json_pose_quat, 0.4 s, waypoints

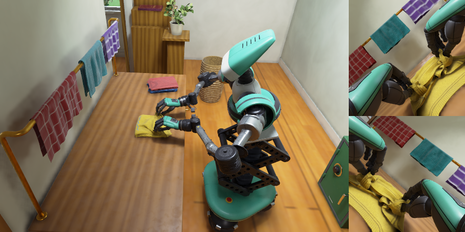R 556 -50 850, 66 13 -74, 70 22 67, 0, tips 15 42 124, 23 58 126, 3 57 126, -14 60 123, -30 59 110. L 556 91 849, 66 -11 -74, -70 27 -66, 1, tips 15 -40 123, 22 -55 126, 4 -56 125, -13 -59 123, -29 -59 110. Base. Camera 493 1182 1737, -2 -81 -59, -100 0 2
{"right": {"position": [0.556, -0.050, 0.850], "rotation": [0.243, 0.562, 0.743, 0.270], "gripper": 0.000, "thumb": [0.015, 0.042, 0.124], "index": [0.023, 0.058, 0.126], "middle": [0.003, 0.057, 0.126], "ring": [-0.014, 0.060, 0.123], "little": [-0.030, 0.059, 0.110]}, "left": {"position": [0.556, 0.091, 0.849], "rotation": [0.253, -0.549, 0.755, -0.254], "gripper": 0.001, "thumb": [0.015, -0.040, 0.123], "index": [0.022, -0.055, 0.126], "middle": [0.004, -0.056, 0.125], "ring": [-0.013, -0.059, 0.123], "little": [-0.029, -0.059, 0.110]}, "base": [0.000, 0.000, 0.000]}

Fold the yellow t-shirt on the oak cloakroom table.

{"right": {"position": [0.552, -0.050, 0.849], "rotation": [0.238, 0.564, 0.745, 0.266], "gripper": 0.038, "thumb": [0.015, 0.020, 0.124], "index": [0.021, 0.074, 0.125], "middle": [0.004, 0.073, 0.125], "ring": [-0.013, 0.073, 0.122], "little": [-0.027, 0.075, 0.109]}, "left": {"position": [0.552, 0.091, 0.848], "rotation": [0.246, -0.551, 0.758, -0.248], "gripper": 0.039, "thumb": [0.015, -0.020, 0.124], "index": [0.021, -0.073, 0.125], "middle": [0.004, -0.074, 0.125], "ring": [-0.013, -0.074, 0.122], "little": [-0.028, -0.075, 0.109]}}
